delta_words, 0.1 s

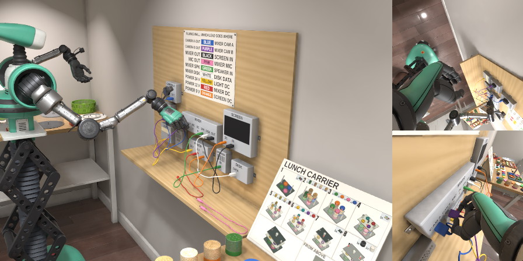R -56 519 1830, 41 87 28, 64 -6 -77, 8, tips 17 30 108, 18 61 110, 6 45 62, -10 44 56, -23 42 51. L -617 329 2299, 78 21 -59, 5 -96 -27, 20, tips 15 -29 124, 21 -64 125, 4 -65 125, -12 -65 122, -28 -67 109. Base. Camera 737, 0 28 96, 100 -1 0

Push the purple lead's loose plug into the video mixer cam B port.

R right 2 down 1 away 1 tipaway 0 close 8t502520489i504480487m500500500r500500500l500500500 L right 1 tipaway 0 open 1t500500500i500500500m500500500r500500500l500500500 B500500500
